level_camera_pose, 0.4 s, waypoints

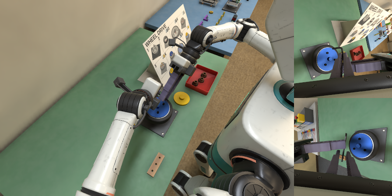R 68 539 378, -48 71 -52, 48 71 52, 22. L 37 534 398, 29 69 67, 48 -71 52, 5. Base. Camera 730, 0 82 57, 100 0 0
R517635345452571448548571552022 L509633349529569567548429552005 B500500500

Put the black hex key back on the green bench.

R521631349454574450550567554022 L509633349529569567548429552000
